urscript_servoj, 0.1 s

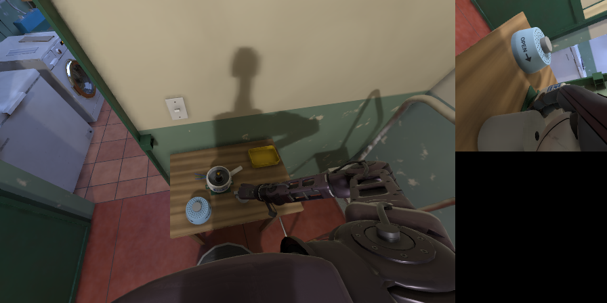R joints 41 51 -106 95 -33 -14 52, 365 -152 66, 41 -8 -91, 21 98 0, 49, tips 12 9 105, 21 71 106, 6 71 105, -9 36 47, -18 35 42. Torso joints 928. Base. Head -13 56. Camera 120 -19 797, 55 -12 -82, -22 -98 0
servoj([0.7175, 0.8942, -1.8442, 1.6558, -0.5761, -0.2496, 0.9106])
rq_move(100)
set_thumb([0.012, 0.009, 0.105])
set_index([0.021, 0.071, 0.106])
set_middle([0.006, 0.071, 0.105])
set_ring([-0.009, 0.036, 0.047])
set_little([-0.018, 0.035, 0.042])
set_torso([0.928])
set_base([0.000, 0.000, 0.0000])
set_head([-0.2231, 0.9687])

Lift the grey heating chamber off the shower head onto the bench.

servoj([0.6660, 0.8766, -1.7949, 1.6101, -0.6156, -0.2271, 0.9234])
rq_move(148)
set_thumb([0.018, 0.055, 0.087])
set_index([0.018, 0.045, 0.101])
set_middle([0.005, 0.046, 0.097])
set_ring([-0.009, 0.036, 0.046])
set_base([0.000, 0.000, -0.0002])
set_head([-0.2210, 0.9675])
